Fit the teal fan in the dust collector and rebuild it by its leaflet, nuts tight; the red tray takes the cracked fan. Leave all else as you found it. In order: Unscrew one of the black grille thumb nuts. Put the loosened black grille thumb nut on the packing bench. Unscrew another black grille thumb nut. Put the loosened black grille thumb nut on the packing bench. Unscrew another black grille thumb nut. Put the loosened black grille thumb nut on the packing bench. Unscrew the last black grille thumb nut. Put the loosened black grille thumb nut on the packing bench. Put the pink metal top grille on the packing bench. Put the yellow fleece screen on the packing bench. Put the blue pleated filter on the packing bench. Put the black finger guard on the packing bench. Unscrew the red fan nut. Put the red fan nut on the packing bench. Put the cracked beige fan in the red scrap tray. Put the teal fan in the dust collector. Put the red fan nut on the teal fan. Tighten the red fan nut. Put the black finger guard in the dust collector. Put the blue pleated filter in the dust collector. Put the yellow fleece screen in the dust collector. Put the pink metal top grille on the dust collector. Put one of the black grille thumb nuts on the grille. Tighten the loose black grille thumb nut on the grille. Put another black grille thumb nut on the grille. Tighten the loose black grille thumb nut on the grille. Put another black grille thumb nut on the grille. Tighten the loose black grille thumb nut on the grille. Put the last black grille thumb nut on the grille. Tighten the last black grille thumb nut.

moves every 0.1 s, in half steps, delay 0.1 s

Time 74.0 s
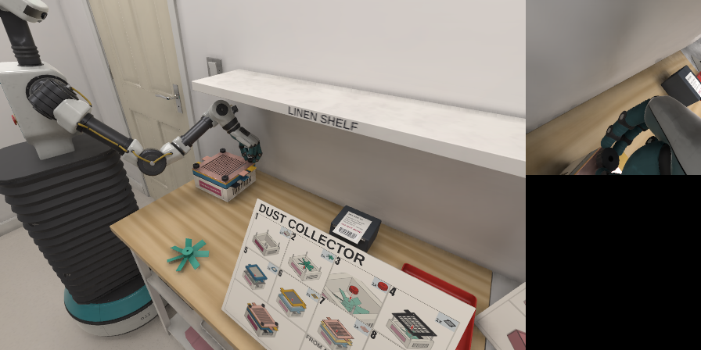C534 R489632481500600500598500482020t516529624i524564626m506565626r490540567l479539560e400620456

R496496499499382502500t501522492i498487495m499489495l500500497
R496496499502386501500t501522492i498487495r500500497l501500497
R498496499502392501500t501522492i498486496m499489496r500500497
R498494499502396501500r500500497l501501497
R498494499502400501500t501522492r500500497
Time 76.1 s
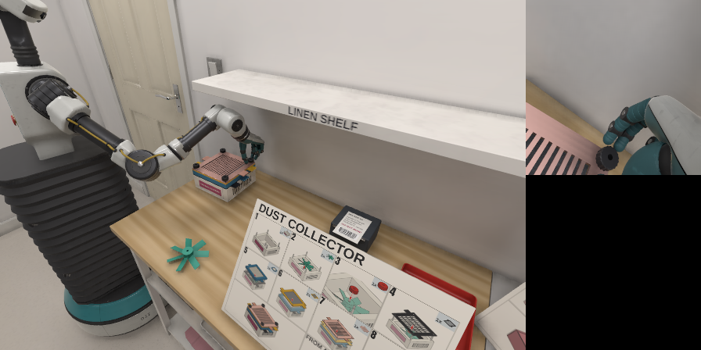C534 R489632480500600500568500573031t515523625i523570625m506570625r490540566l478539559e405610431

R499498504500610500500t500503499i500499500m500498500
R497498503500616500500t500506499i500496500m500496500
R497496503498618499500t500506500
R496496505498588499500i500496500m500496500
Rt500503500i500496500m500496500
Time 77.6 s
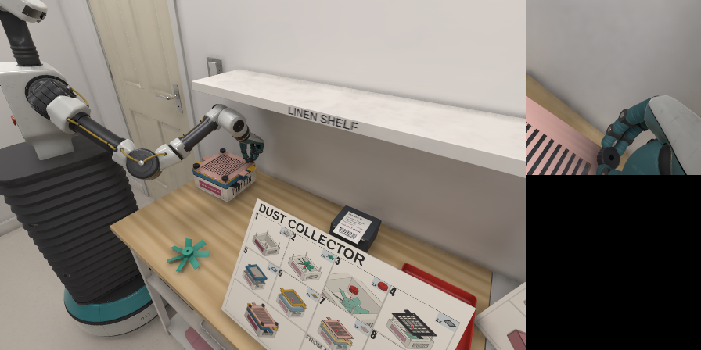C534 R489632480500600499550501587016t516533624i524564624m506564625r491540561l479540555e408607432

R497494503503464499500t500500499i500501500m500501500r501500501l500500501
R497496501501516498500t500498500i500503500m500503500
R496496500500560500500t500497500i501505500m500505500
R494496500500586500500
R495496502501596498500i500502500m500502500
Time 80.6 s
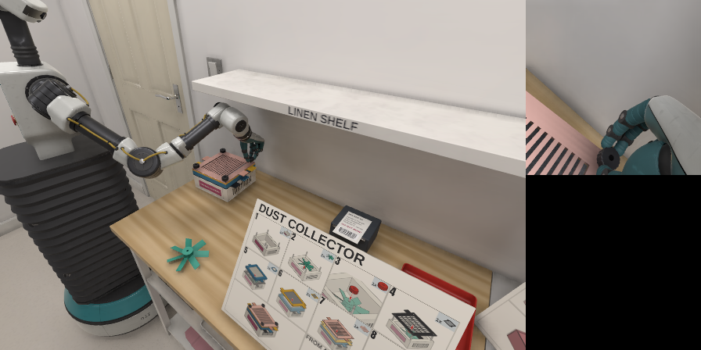C534 R489631481500600500551500586016t515532624i523564625m506564625r490542556l478541551e408607432

R523476449500508500500
R539500425500514500500
R549514414501522498500
R552524423501528498500
R545550455500538500500t501516495i499492497r500501500
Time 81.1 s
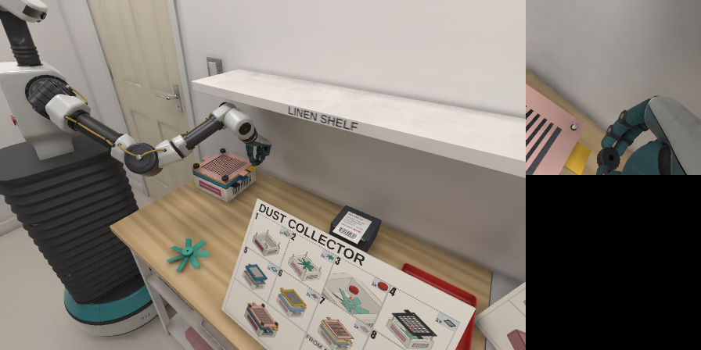C534 R497629467500600500559500580016t515532624i523564625m506564625r490542556l478541551e410601427

R535576485498544499500t501518494i499490497m500491497
R519588505498536499500t501521492i499489496m500489496
R507582509499524497500t502522491
R500566506499514497500t502523491i498488496m500488495
R497552503
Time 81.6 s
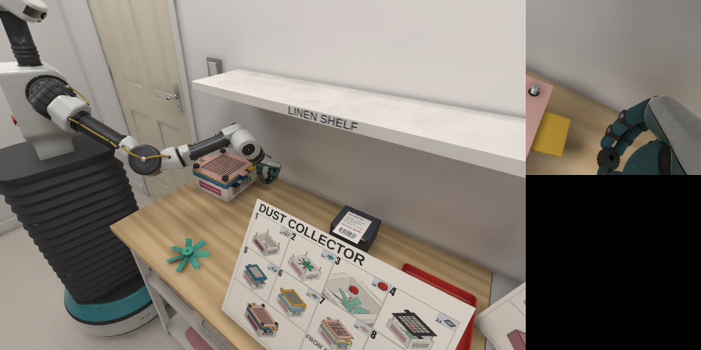C534 R506647461499600500580500559016t514533623i524563625m506564625r490543556l478541551e409606433

R497536503t502515496i498492498m500491497
R497524503t502514496i498493498
R497510501t502511497i499494499m500493498
Rt501508498i499496499m500496499
Rt500503499i500499499m500499499
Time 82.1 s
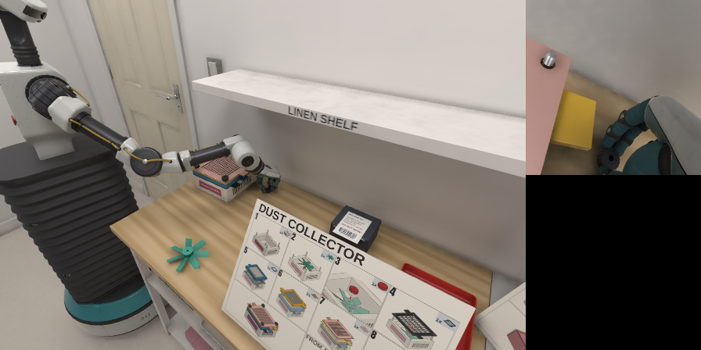C534 R506657462500600500582500557017t515532624i524563625m506564625r490543556l478541551e407609436

Rt499499500i500501500m500501500
Ri500502500m500502500
Ri500501500m500501500
Rt500498500i500503500m500503500
hold
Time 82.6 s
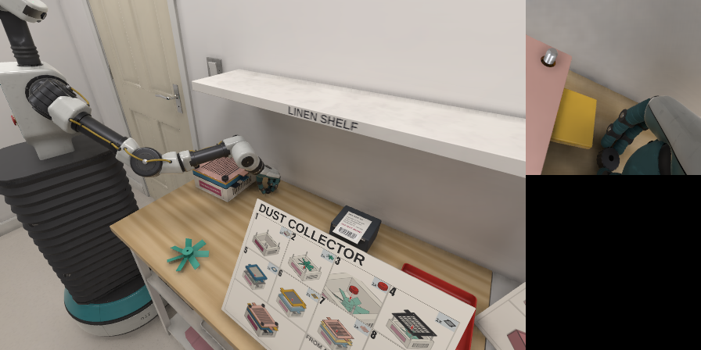C534 R506657462500600500582500557021t514530624i524565625m506567626r490543556l478541551e407609436

Rt500498500
Rt501495500i500503500m500502500r500500503l500499501
Rr500499504l501498505
Rr501496505l500499504
Rr500498506l500499503
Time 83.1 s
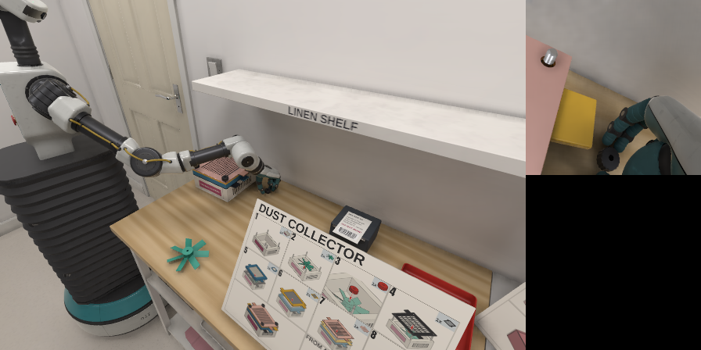C534 R506657462500600500582500557029t515525624i524569625m506570626r490543558l478540552e407609436

Rt500497500i500503500m500503500r500500504l500500502
R496496500r500501503
Rr500500502l501500502
hold
Rr500500502l500500502
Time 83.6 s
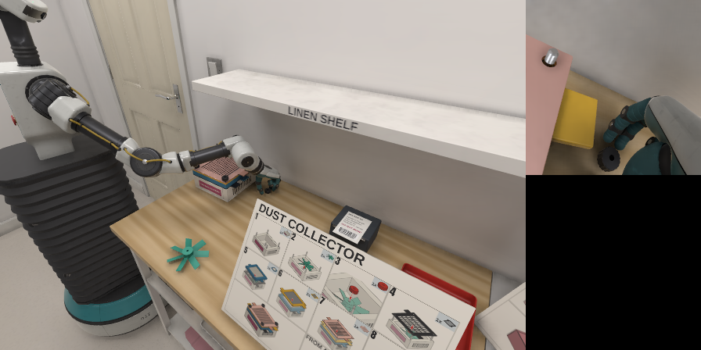C534 R506657462500600500582500557036t515522624i524572625m506573626r490540565l479540557e407609436

Rr500500501l500500502
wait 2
R496470500t500498500i500501500m500501499
R497446497501504498500
R492438482497518490500m500501500
R484450468495532483500
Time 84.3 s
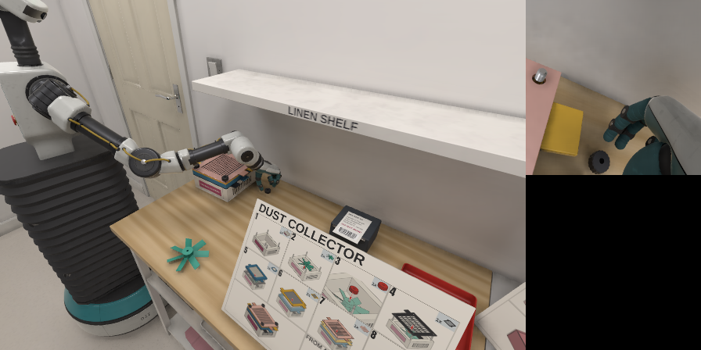C534 R506651461501600500583499555038t515520624i524573625m506574625r490540566l478540559e407608434

R471454451495546475500
R463454439494552470500
R453458438494554470500
R446462439494552470500
R440468448493550472500
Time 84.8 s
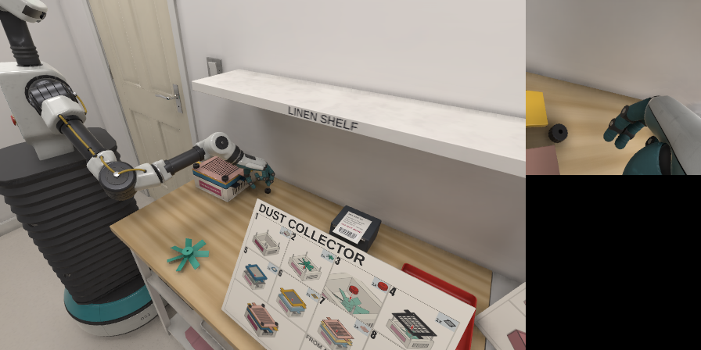C534 R498640447522597489596480517039t515520624i524573625m506574625r490540566l478540559e395609410

R437474457493548474500
R441482470493540478500
R450490479495532483500
R470494489497520490500
hold
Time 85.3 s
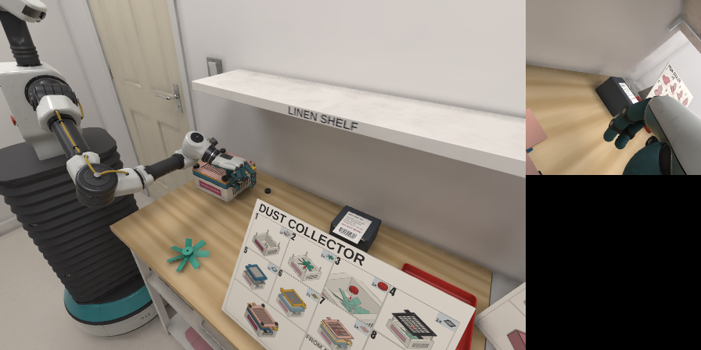C534 R486635438535591476591462487039t515520624i524573625m506574625r490540566l478540559e387604397

hold
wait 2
R497496501
hold
R499498502
R499498502
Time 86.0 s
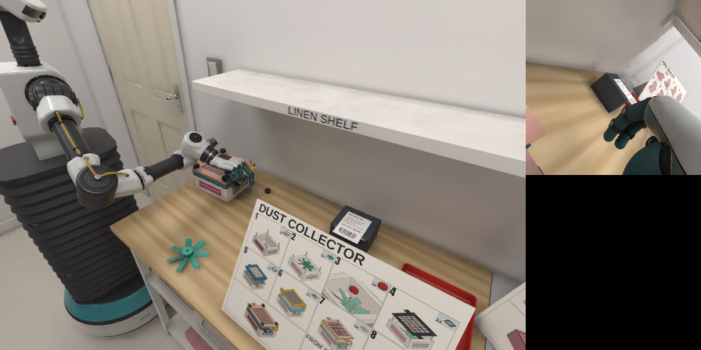C534 R484635438535590474590460484039t515520624i524573625m506574625r490540566l478540559e387606398

hold
hold
R497494501
R499486502e499492502
R499472502e496486505
R497458501e493476506
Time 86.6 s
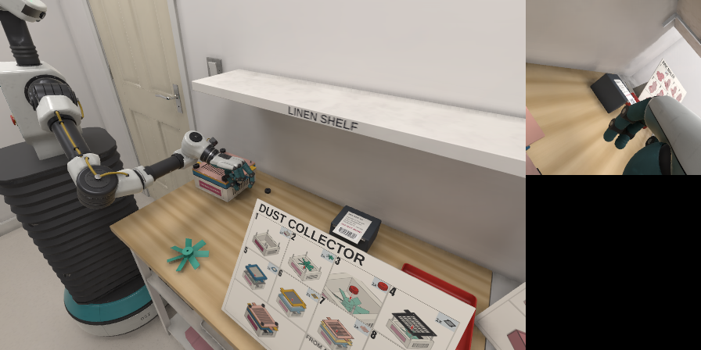C534 R485634438535590474590461484039t515520624i524573625m506574625r490540566l478540559e387606398

R496448500e494466504
R497442501e497460503
R499448502e496464505
R499458502e493472508
R497460501e493472508
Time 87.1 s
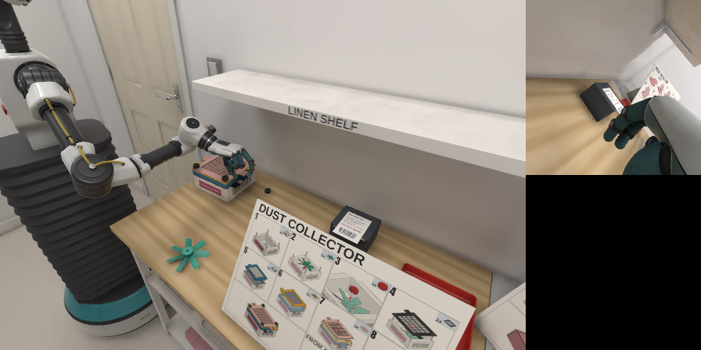C534 R485621438535590474590460484039t515520624i524573625m506574625r490540566l478540559e386598399

R497456501e493466506
R497456501e494464504
R499458502e495466507
R499458502e495466507
R499458502e496464505
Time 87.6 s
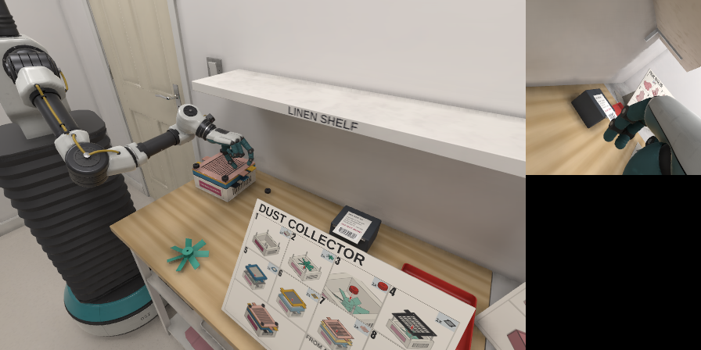C534 R485611438535590474590460484039t515520624i524573625m506574625r490540566l478540559e384590402

R497458501e497462503
R497460501e497464503
R497460501e497464503
R499458502e497462503
R499458502e497460503
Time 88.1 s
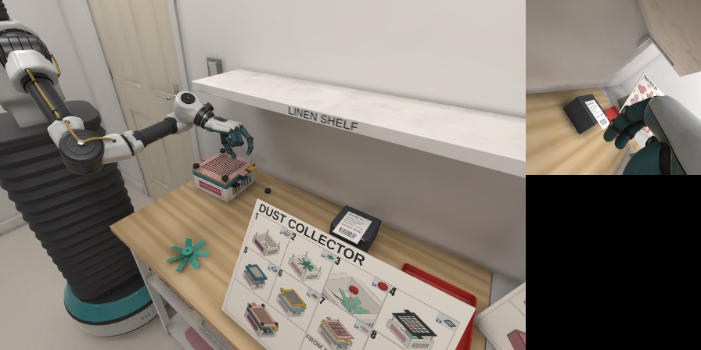C534 R484601438535590474590460484039t515520624i524573625m506574625r490540566l478540559e384581403

R499466502e494464504
R497478501e494476504
hold
hold
R499498502
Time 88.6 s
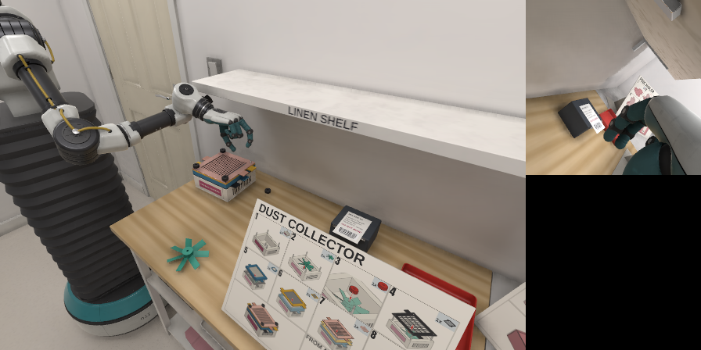C534 R484595438535590474590460484039t515520624i524573625m506574625r490540566l478540559e382574404

hold
hold
R479508516503502503500
R461522530504504506500
R444536541508508507500
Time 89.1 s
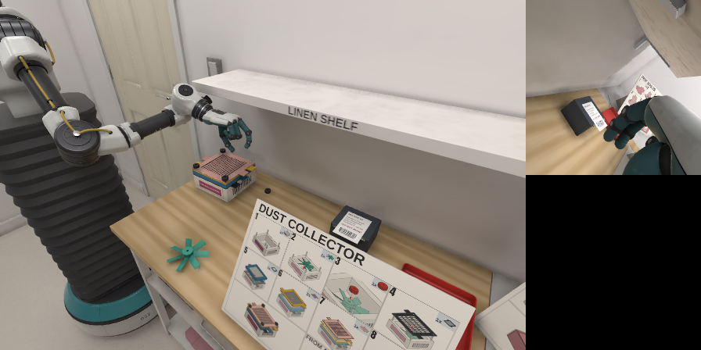C534 R483596438534591475591461483039t515520624i524573625m506574625r490540566l478540559e382575405

R435540548509510510500
R424548555512512513500
R415552562515514516500
R412554564517516517500
R412554564519516518500
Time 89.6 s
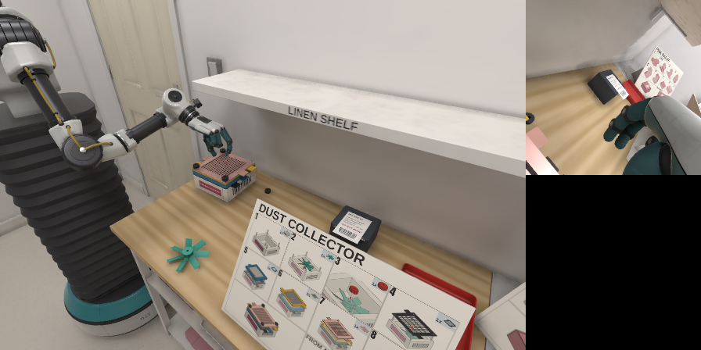C534 R463610453521596482592474470039t515520624i524573625m506574625r490540566l478540559e371590418

R413550562518516520500
R416546559518516520500
R427540554515516516500
R438532545512512513500
R451524535509508510500
